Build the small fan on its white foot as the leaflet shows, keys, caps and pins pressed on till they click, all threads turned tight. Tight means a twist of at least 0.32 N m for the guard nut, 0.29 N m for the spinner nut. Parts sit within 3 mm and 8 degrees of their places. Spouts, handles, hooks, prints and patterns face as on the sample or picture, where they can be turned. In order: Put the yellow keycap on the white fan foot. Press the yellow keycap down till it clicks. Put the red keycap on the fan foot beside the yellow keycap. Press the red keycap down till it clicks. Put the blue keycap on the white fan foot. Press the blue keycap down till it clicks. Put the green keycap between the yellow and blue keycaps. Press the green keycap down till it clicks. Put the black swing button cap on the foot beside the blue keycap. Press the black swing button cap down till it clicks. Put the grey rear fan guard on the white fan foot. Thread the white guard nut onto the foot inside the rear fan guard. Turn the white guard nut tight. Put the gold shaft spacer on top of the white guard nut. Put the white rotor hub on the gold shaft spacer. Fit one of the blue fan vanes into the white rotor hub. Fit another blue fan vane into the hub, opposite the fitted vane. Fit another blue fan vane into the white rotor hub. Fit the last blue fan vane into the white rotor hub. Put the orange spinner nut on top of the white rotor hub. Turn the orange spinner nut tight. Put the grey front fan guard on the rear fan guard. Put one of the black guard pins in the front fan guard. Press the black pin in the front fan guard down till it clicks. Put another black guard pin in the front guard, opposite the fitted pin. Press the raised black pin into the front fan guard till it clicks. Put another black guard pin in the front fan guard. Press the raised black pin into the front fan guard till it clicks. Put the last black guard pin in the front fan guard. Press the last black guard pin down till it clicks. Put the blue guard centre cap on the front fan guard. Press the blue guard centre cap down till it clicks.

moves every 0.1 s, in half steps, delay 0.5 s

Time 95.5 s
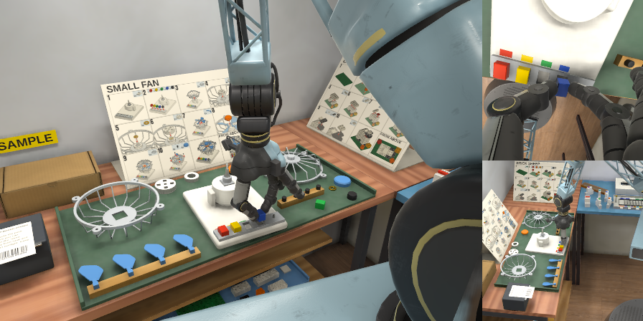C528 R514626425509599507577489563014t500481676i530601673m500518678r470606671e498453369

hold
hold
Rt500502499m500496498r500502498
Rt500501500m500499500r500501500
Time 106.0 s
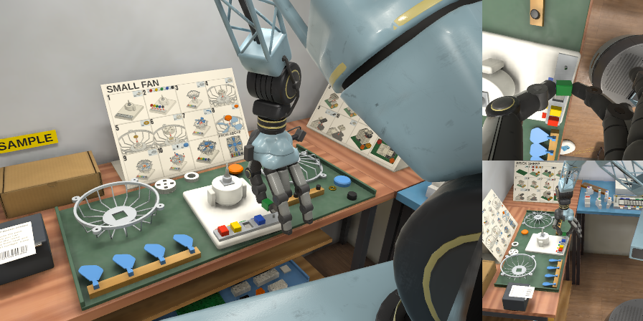C528 R516621426500600501555500417019t500480676i530600673m500522678r470600673e483458364

hold
R500500500
hold
R500500500
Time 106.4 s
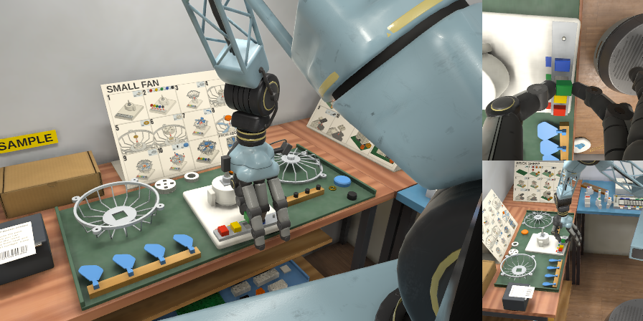C528 R508626421501600500544500410019t500480676i530600673m500522678r470600673e477461361

R499502504500504500500
R498506506500506500500
R499510504
R499512502
R499510502
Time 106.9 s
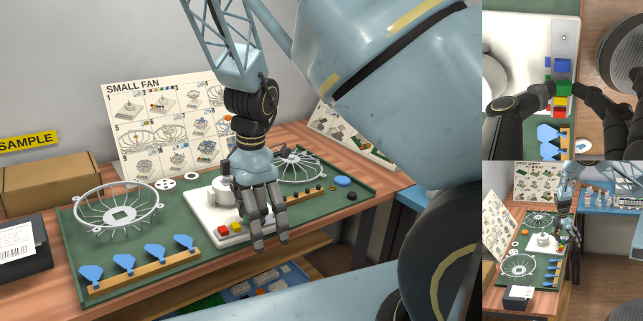C528 R507627421500600500544500410019t500480676i530600673m500522678r470600673e477462361

hold
R500502500
hold
hold
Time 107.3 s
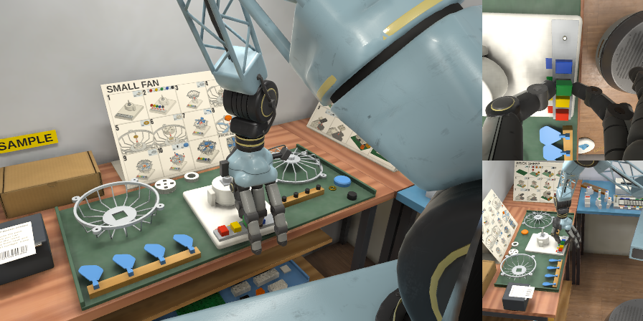C528 R507628422501600500542500409019t500480676i530600673m500522678r470600673e476463362

R500500500t500504499m500494499
R500498500t500501500m500498500
Rt500499500m500501500
hold
Rt500499500
